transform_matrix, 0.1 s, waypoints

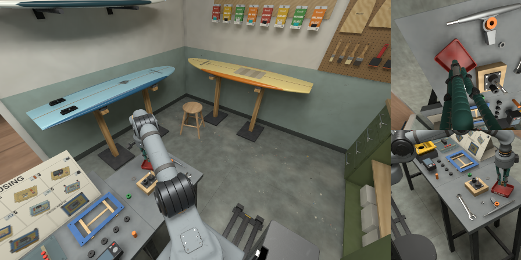R 644 -286 59, 0 0 -100, -87 -50 0, 22. Base. Camera -10 100 853, 46 -63 -63, -81 -59 0
matrix: 0.497 -0.868 0.003 0.644 -0.868 -0.497 0.002 -0.286 0.000 -0.003 -1.000 0.059; gripper: 0.022
base: 0.000 0.000 0.000

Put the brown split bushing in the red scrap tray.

matrix: 0.497 -0.868 0.002 0.639 -0.868 -0.497 0.002 -0.292 0.000 -0.003 -1.000 0.025; gripper: 0.012
